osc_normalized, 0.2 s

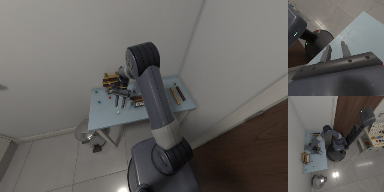R 419 204 118, -56 34 -75, 51 86 0, 34. Base. Head -14 53. Camera 13 136 719, 59 -15 -79, -25 -97 0

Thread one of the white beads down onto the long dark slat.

[0.062, 0.110, -0.184, 0.018, 0.056, 0.168, 0.39, 0.000, 0.000, 0.000, 0.000, 0.000]
